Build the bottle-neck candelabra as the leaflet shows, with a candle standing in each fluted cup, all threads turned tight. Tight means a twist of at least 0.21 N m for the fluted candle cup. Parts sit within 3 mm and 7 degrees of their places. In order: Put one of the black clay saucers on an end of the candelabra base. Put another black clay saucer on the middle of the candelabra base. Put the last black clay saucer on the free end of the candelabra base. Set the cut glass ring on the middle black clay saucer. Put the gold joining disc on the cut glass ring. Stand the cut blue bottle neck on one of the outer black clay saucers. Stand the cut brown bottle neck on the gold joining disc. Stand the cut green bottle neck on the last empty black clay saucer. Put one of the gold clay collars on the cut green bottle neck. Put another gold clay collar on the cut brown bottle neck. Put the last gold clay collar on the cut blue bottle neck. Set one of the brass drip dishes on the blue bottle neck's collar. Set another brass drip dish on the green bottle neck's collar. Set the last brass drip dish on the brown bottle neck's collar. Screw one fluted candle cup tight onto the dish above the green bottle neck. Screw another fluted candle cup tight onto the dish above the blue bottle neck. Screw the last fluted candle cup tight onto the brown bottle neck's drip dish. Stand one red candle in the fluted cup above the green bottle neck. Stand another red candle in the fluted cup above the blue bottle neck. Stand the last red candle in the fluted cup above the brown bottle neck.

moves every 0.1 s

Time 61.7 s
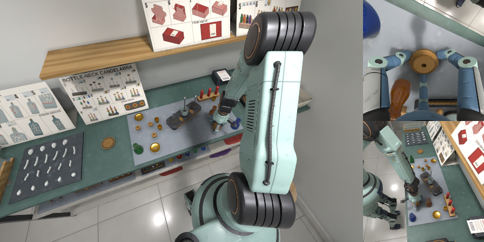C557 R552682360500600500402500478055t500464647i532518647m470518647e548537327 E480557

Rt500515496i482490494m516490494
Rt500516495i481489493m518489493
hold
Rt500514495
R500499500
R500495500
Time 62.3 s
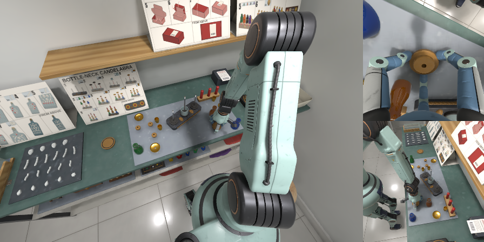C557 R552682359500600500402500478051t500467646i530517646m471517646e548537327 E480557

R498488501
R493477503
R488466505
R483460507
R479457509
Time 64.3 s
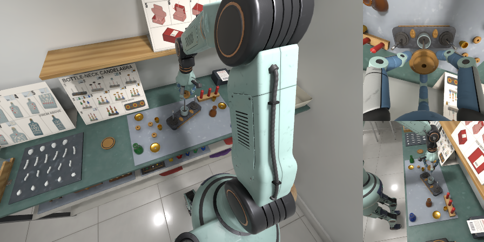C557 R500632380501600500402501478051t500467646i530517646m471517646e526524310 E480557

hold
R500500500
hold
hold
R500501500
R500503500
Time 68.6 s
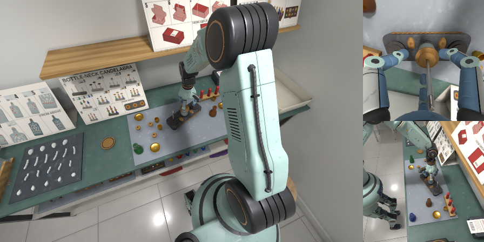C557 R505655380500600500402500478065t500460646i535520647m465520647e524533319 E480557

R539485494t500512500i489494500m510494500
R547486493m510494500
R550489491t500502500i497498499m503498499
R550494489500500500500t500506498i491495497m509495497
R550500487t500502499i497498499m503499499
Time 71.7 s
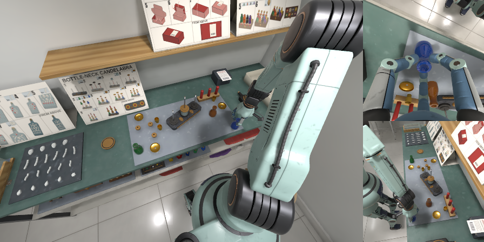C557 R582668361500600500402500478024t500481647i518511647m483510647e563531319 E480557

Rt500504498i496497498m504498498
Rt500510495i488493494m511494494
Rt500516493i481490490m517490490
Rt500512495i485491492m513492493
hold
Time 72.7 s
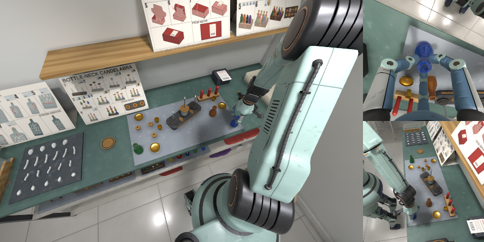C557 R579662363500600500402500478021t500482646i516510646m484509646e561528316 E480557

R472469517t500513494i485489491m515492492
R467467520t500514493i483487489m516491491
R466467521t500516492i481485488m516491490
R465466522m515492491
R464469522500499501500i482484488m514493492
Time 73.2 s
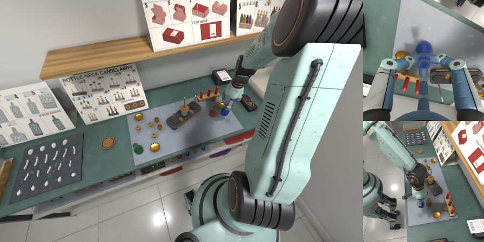C557 R560644374500600500402500478019t500482646i516512646m488507644e550522310 E480557

R462473522m513493493
R459478523
R456481524i482483488
R455484523
R455485523i483482488
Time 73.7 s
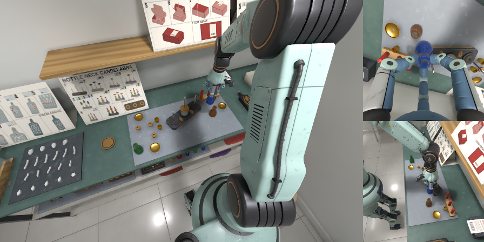C557 R537633386500600500403500477019t500482646i516512646m488507644e541523311 E480557

R456487522
R458489521
R465493518
R474498513i483481487m512494494
R486503507
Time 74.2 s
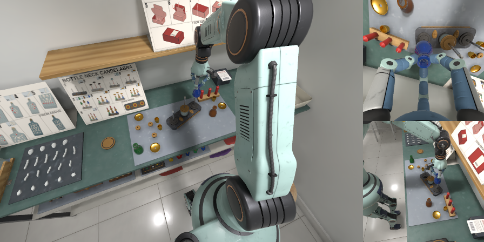C557 R518629395500600500403500477019t500481647i517510646m488507644e533528317 E480557

R495506502
hold
Rt501517492m510494495
R500500500
hold
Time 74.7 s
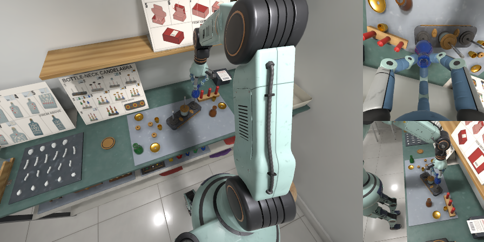C557 R517631396500600500403500477019t500481647i518510646m489507645e532529318 E480557

R500501501
R499505502498500497500t501518491m509494495
R498512504496500494500
R497524504497500495500
R498534501t501518491m508495495
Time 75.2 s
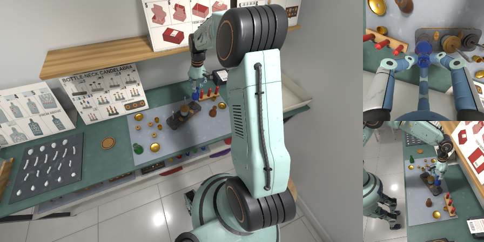C557 R516639397506600496403505477019t500481647i518510646m489507645e530534322 E480557

R500539500500500499500
R501538500
R500530500t501518491i481482486m507495496
R500518500
R500508499t501518491m506495497
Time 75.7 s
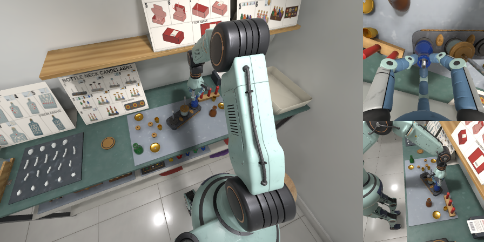C557 R516654396507600496403505477019t500481647i518510646m488507645e528541328 E480557

Rt501518491i481481486
Rt501518491
Rt501518491
Rt501518491m506496497
R500500501t502518491
Rt502518491
R500502500t502518491m505496497
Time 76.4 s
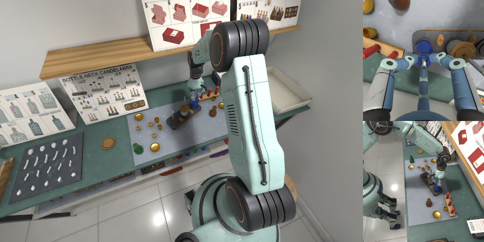C557 R516654397506600496403505477020t500481647i518510646m488507645e528541328 E480557

R500503500t502518491
R500504500t502518491
R500504500t502518491
R500504500t502518491
R500503500t502518491m505496498
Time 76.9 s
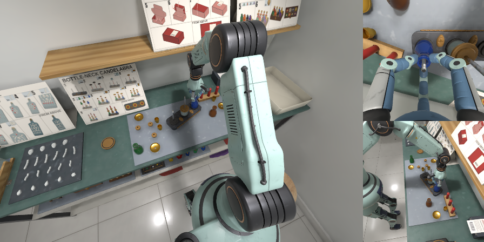C557 R516656397506600496403505477020t500481647i518510646m488507645e528542329 E480557

R500502500t502518491
Rt502518491
R500500500t502518491
Rt502518491
Rt502518491
Rt502518491
Rt502518491
Rt502518491
Rt501510496i489490494m503498499
Rt500501500i499499500m501500500
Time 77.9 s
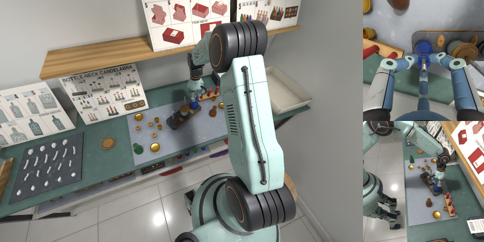C557 R516656397506600496403505477020t500481647i518510646m488507645e528542329 E480557

Rt500498500i502501500m498501500
Rt500496500i503501500m496502500
Rt500495499i504502499m493504500
Ri504502500m493504501
Ri501501500
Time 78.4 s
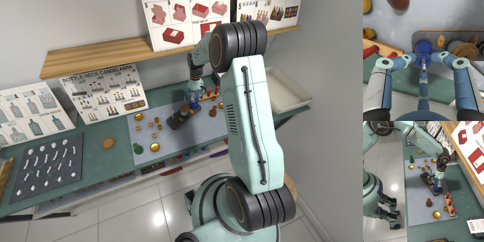C557 R516657397506600496403505477033t500475646i522513646m481511646e528542329 E480557

Rm497502501
R501497500t500498500i501501500m496502500
R502492500m497502500
R509486500t500499500
R521481499
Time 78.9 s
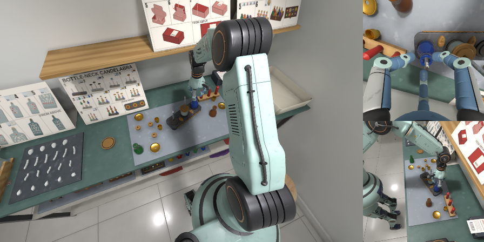C557 R520652397506600497403506477038t500473646i523513646m477514646e529541328 E480557

R532480496
R540486492500500501500
R543495487501500502500
R541506481502500503500
R536516479502500504500
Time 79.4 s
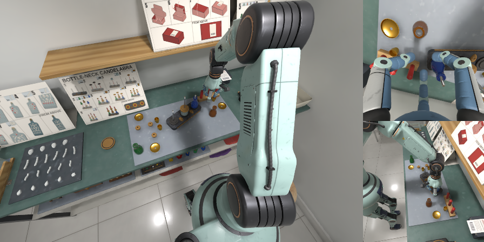C557 R541650390502600499403502477038t500473646i524514646m477514646e540532322 E480557

R531526480501501503500
R522527485501501502500
R511522492
R504514497
hold
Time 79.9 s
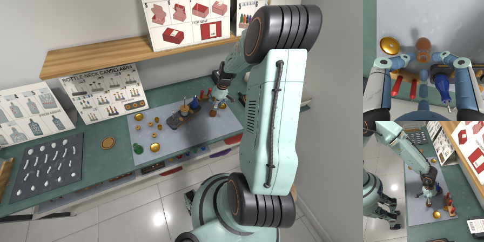C557 R549661385499600500402499478038t500473646i524514646m477514646e546534324 E480557

hold
hold
R500503500
R500507500500500499500
R500513500
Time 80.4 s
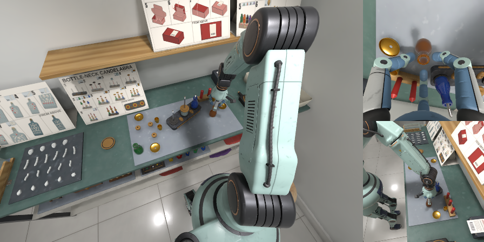C557 R549663385500600500402500478038t500473646i524514646m477514646e545535325 E480557

R500517500t500505500i496498500m503498500
R500515500
R500509500t500505500i496498500m503498500
R500504500t500505500i496498500m503498500
Rt500505500i496498500m503498500
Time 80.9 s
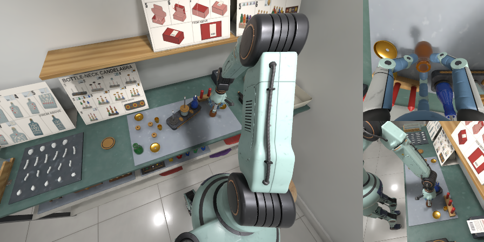C557 R549668385500600500402500478027t500480647i519511647m480511646e545538328 E480557

R500500500t500505500i496497500m503498500
Rt500499500i496497500m504498500
Rt500499500i500499500m504498500
Rt500505498i495497497m504498498
Rt500513495i487493493m511494494
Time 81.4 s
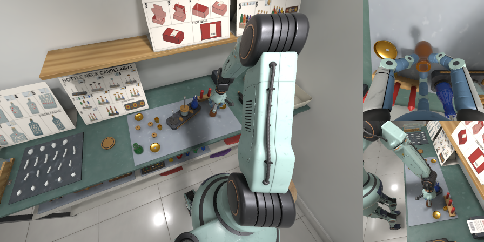C557 R549668385500600500402500478023t500481647i517510647m483510646e546538328 E480557

Rt500514494i484492492m513493493
hold
Rt500511495m513492493
R500499500i486491492
R499494500
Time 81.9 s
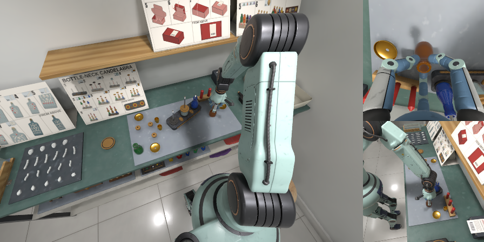C557 R549668385500600500402500478021t500483646i516510646m483509646e545538328 E480557

R497486500
R492474499
R486464498
R481457498t500512494i485490491m516492491
R478454497t500514493i483489490m518491490
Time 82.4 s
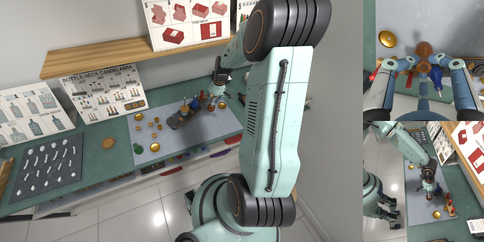C557 R542650384500600500402500478020t500483646i516509646m483509646e543530320 E480557

R477453497t500515493i481488489m519490489
R475453497t500515492
R471456497
R466460497
R461466496
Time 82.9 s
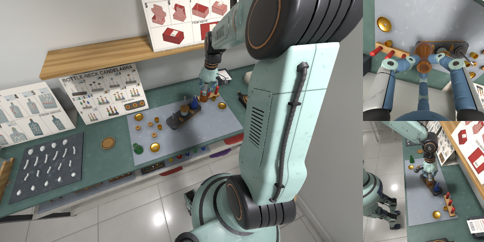C557 R526626382501600500402501478020t500484646i516509646m483510646e537520307 E480557

R457471496
R455477497
R454483497
R462490498500499501500
R472497499
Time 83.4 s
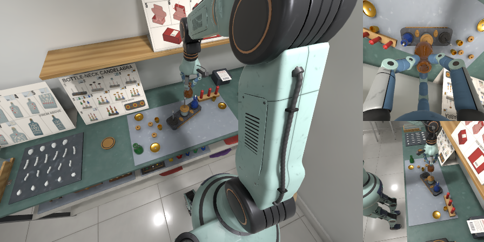C557 R503616380501600500403501478020t500484646i516509646m483510646e530519303 E480557

R485503499
R494507500
R499505500
hold
hold
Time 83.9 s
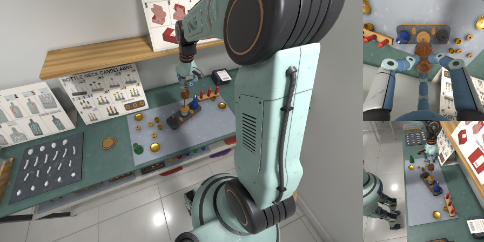C557 R500618380500600500403500477020t500484646i516509646m483510646e528520304 E480557

R500506501
R500515501
R501528501
R501538501
R500543500
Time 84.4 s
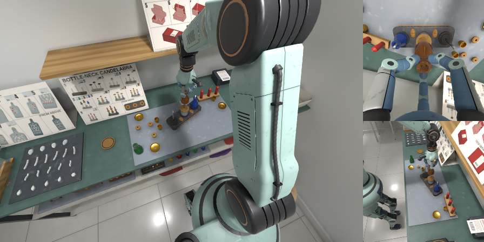C557 R501632380500600500403500477020t500484646i516509646m483510646e527523308 E480557

R500542500
R500531500
R500519500
R500508499
R500502499
